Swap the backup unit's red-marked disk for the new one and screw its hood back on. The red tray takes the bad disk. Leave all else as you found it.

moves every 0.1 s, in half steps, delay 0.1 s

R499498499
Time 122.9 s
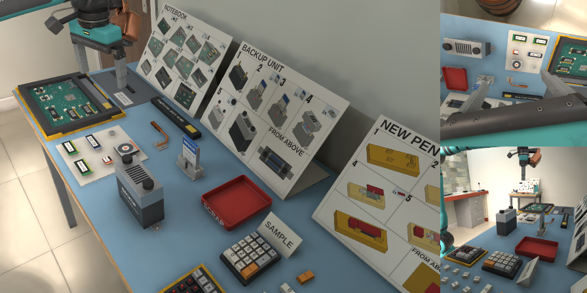C538 R438596428500600500414500551110

R501500496500508500500
R504502490500522500490
R509510478500550500500
R515516468500582500492
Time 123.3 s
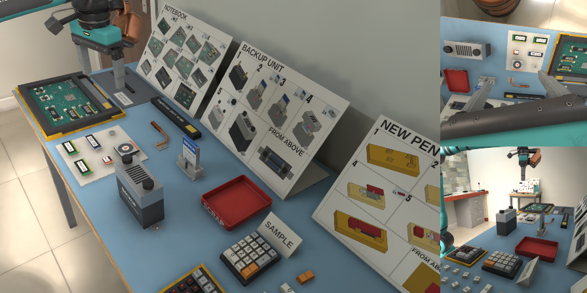C538 R439596428500600500418500557100

R520524456500610500500
R526528451500628500493
R526530448500634500500
R527530446500638500492
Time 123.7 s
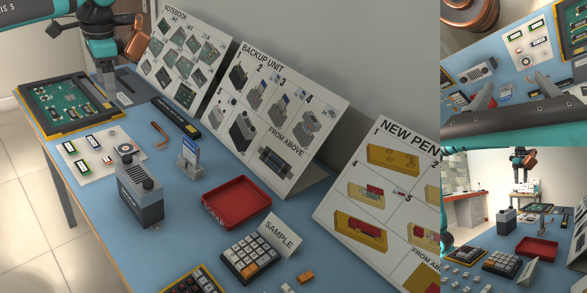C538 R443601420499600500472500596085

R526530448499638499500
R527532449499638499492
R527532449499638499500
R527530446500638500492
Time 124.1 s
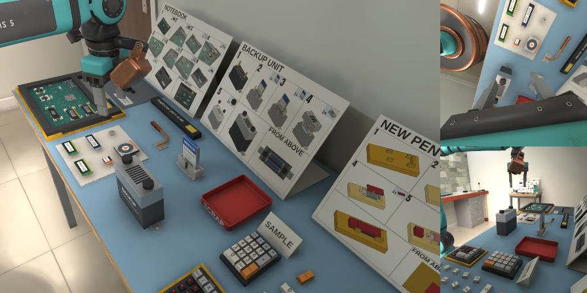C538 R447607412500600500546500589069

R527530446500640500500
R527530446500638500492
R527532449499636499500
R524532449499632499497
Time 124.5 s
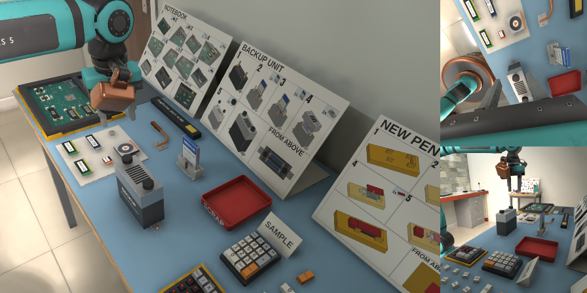C538 R452612404500600501595500532053

R522538455500618500500
R517544464500594500500
R512546475500564500500
R506540487500536500500
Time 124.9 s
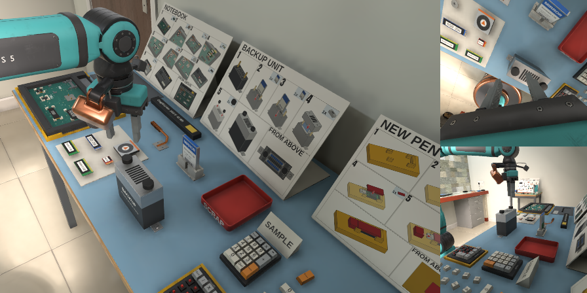C538 R455619398500600500597500476050

R501528493
R500514497500506500500
hold
hold
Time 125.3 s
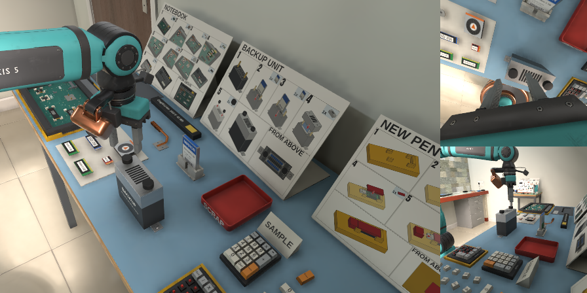C538 R455622397500600500595500469050

hold
hold
hold
R497496497
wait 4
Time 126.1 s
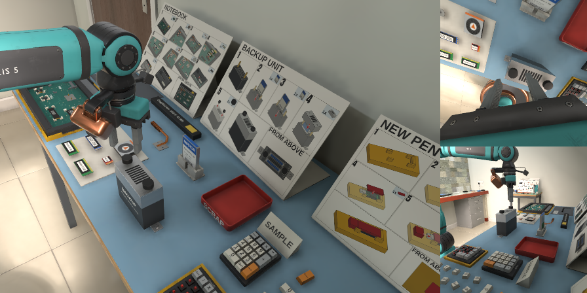C538 R455622397500600500595500469050

R497504500
R497512500500500500497
R497526500
R497538500500500500493
R497542500
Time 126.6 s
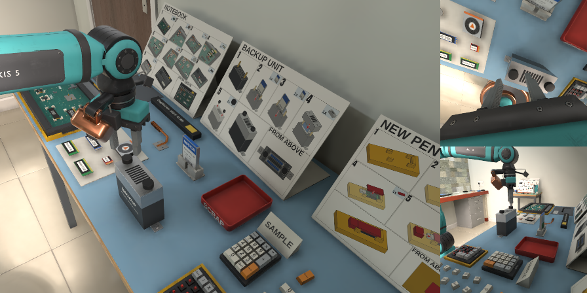C538 R455625397500600500595500469040

R497540500
R497530497
R499520499
hold
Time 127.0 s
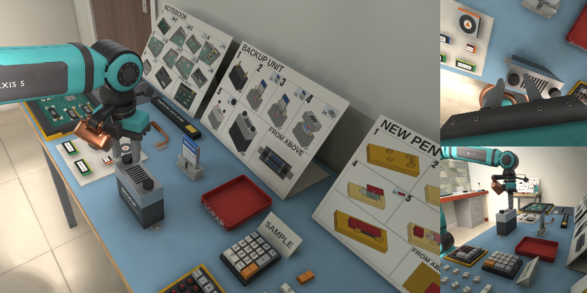C538 R455632397500600500595500469040

R499504499
hold
R499498499500500500460
hold
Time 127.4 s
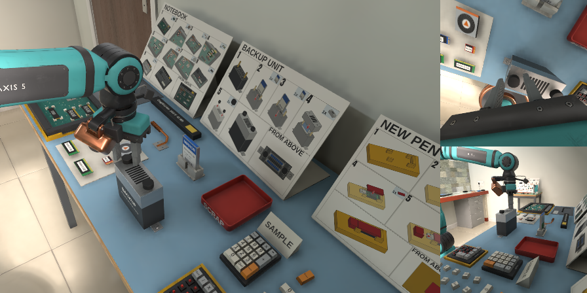C538 R455632397500600500595500469034

hold
hold
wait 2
R499498499500454500500
R499498499500406500500
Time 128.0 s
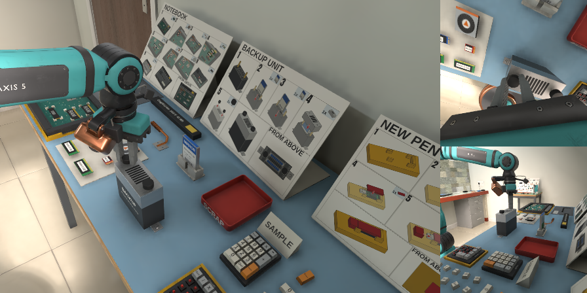C538 R455632397500600500595500469023

R499498499500368500500
R499498499500354500500
R499498499500350500500
R499498499500348500500
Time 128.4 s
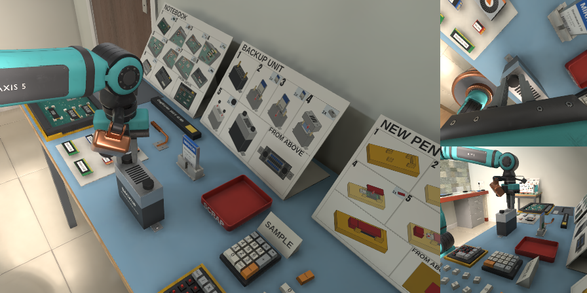C538 R455632397500600500593500536023

R499498499500348500500
R499498499500348500500
R499498499500348500500
R499498499500348500500
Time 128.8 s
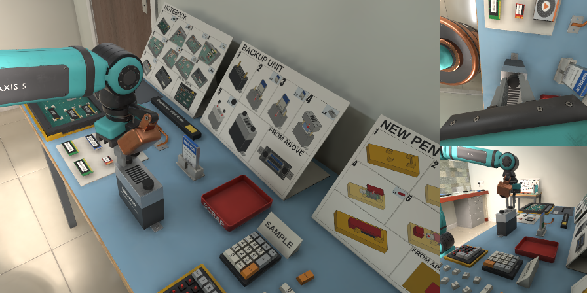C538 R455632397500600500536500593023

R499498499500348500500
R499498499500348500500
R499498499500348500500
R499498499500348500500
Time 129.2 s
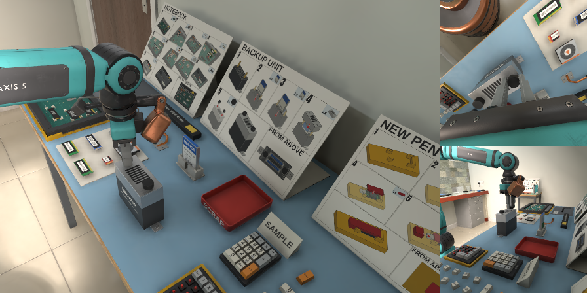C538 R455632397500600500454500589023

R499498499500348500500
R499498499500348500500
R499498499500348500500
R499498499500348500500
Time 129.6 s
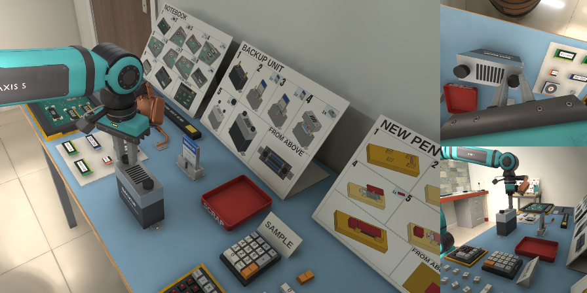C538 R455632398500600500407500536023

R499498499500348500500
R499498499500348500500
R499498499500348500500
R499498499500348500500
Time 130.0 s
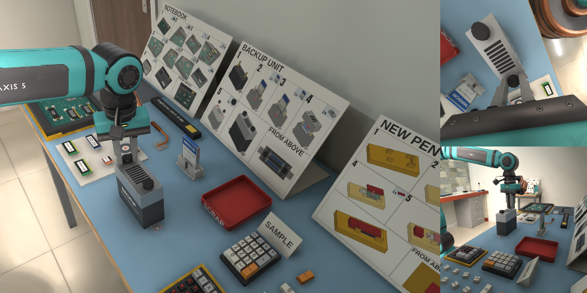C538 R455632398500600500416500445023

R499498499500348500500
R499498499500348500500
R499498499500348500500
R499498499500356500500
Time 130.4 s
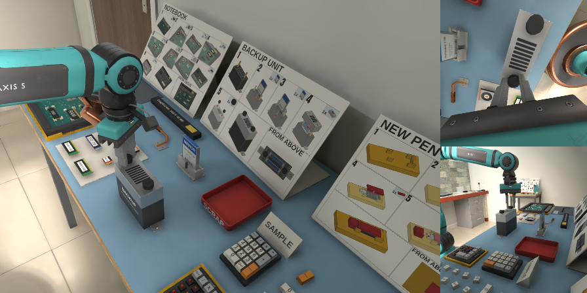C538 R455632397500600500485500401023

R499498499500394500500
hold
R499498499500476500500
hold
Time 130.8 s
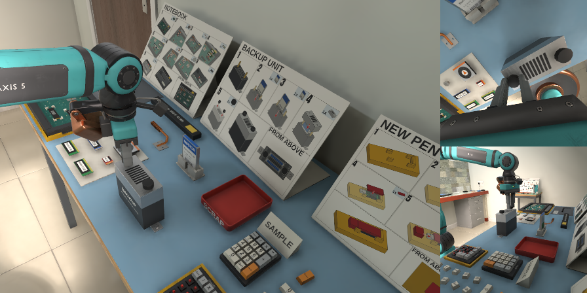C538 R455632397500600500539500408023

hold
hold
R499498499500546500511
R499498499500592500500
